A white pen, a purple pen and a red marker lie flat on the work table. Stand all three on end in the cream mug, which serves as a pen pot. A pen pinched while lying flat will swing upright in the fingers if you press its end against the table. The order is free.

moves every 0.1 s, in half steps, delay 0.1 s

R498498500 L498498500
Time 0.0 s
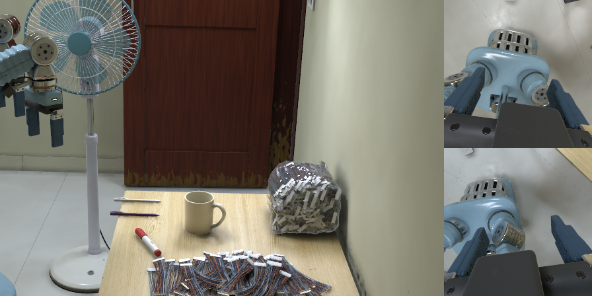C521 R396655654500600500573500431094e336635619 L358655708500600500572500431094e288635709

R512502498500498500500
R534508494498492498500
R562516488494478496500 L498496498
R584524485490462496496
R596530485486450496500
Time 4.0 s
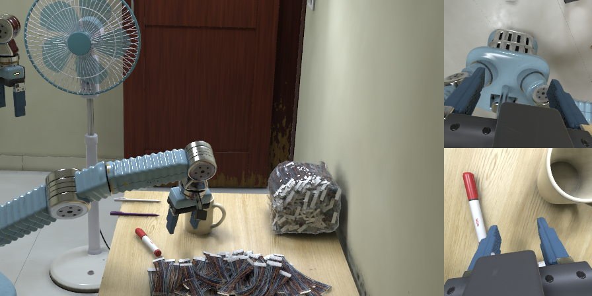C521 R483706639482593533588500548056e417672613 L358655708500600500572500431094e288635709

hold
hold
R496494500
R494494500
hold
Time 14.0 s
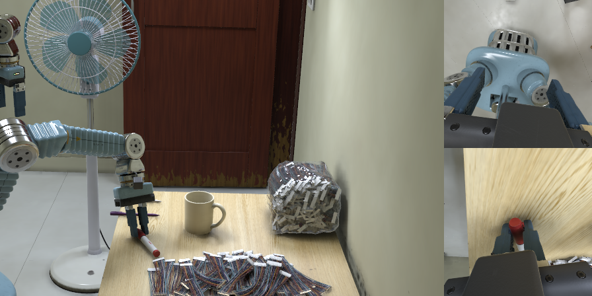C521 R456718648518593467587500549019e386644616 L358655708500600500572500431094e288635709

R502444500502502498500
R508412506514504498500
R514398512526506498500
R522396518538510498500
R528402520546512496500
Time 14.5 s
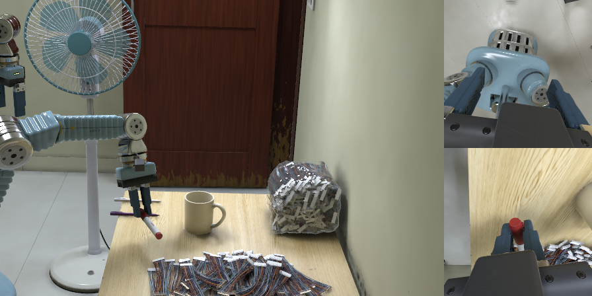C521 R458701650518596478589494546019e382643616 L358655708500600500572500431094e288635709

R534410522550512498500
R538414524552512500500
R540420526552514502500
R542426526554514504500
R544432528554514506500
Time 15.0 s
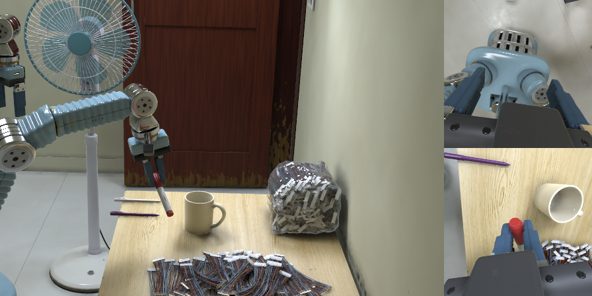C521 R467680656518597517593478529019e385644615 L358655708500600500572500431094e288635709

R546438528554512508500
R546444530556512510500e562542490
R544452528556512512500
R544460526556512514500
R542468526556510516500
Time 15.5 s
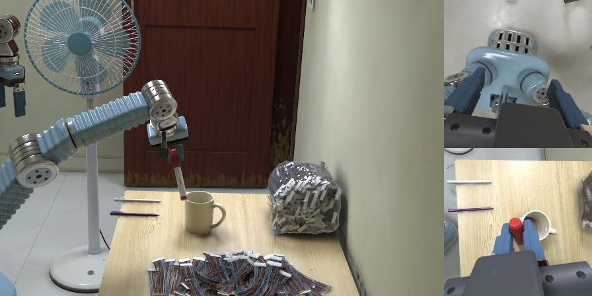C521 R478666662514581557597477508019e398652614 L358655708500600500572500431094e288635709

R538476526556508518500
R536482524554506520500
R534492520542504516500
R532500516528502512500
R520502510516502506500
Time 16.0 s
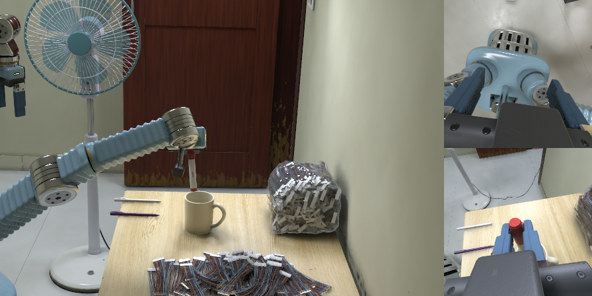C521 R488662667509553584599490496019e409663612 L358655708500600500572500431094e288635709

hold
hold
hold
hold
R498514504502500500500
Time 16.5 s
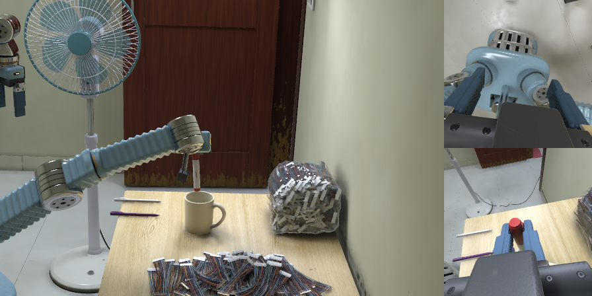C521 R490663668508549587600492495019e412666612 L358655708500600500572500431094e288635709

R498532506506498500500
R498552506
R498564502504500498500
R496570502
R498572500
